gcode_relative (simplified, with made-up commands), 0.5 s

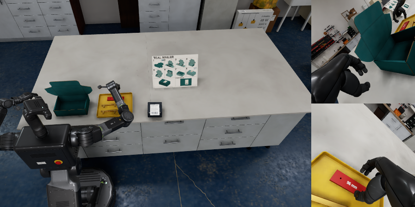R 614 -337 82, 1 0 -100, 100 -3 1, 51, tips 15 14 124, 24 80 125, 6 79 125, -10 40 66, -21 39 60. L 506 274 153, 32 -28 -91, -69 59 -43, 24, tips 15 -27 124, 24 -66 125, 6 -66 125, -10 -40 66, -21 -39 60. Base. Camera -705 -598 1466, 65 -5 -76, -8 -100 0

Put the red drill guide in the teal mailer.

T1 G91 G1 X-2.2 Y-3.2 Z-58.9 A-0.6 B0.4 C0.0 S53.6
T1 M100 (thumb) 0.2 -0.9 0.1
T1 M100 (index) 0.0 1.9 0.0
T1 M100 (middle) 0.0 1.9 0.3
T2 G91 G1 X0.3 Y0.0 Z-0.2 A0.0 B0.0 C0.0 S24.2
